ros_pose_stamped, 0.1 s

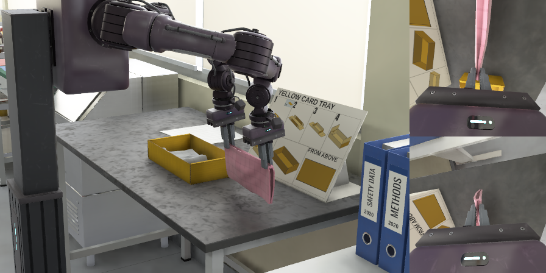R 503 -193 949, 15 0 -99, -99 0 -15, 7. L 502 24 949, 15 0 -99, -99 0 -15, 9. Base. Camera -441 -1641 1523, 44 85 -28, 89 -46 0
right_pose: {position: {x: 0.5032, y: -0.1933, z: 0.9494}, orientation: {x: -0.706, y: 0.704, z: -0.054, w: 0.055}}
right_gripper: {position: 0.0067}
left_pose: {position: {x: 0.5025, y: 0.0241, z: 0.9494}, orientation: {x: -0.705, y: 0.705, z: -0.053, w: 0.056}}
left_gripper: {position: 0.0086}
base: {forward: 0.0000, left: 0.0000, turn_left: 0.000}

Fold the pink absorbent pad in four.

right_pose: {position: {x: 0.5089, y: -0.1919, z: 0.9493}, orientation: {x: -0.705, y: 0.704, z: -0.061, w: 0.062}}
right_gripper: {position: 0.0041}
left_pose: {position: {x: 0.5082, y: 0.0254, z: 0.9494}, orientation: {x: -0.705, y: 0.704, z: -0.059, w: 0.062}}
left_gripper: {position: 0.0084}
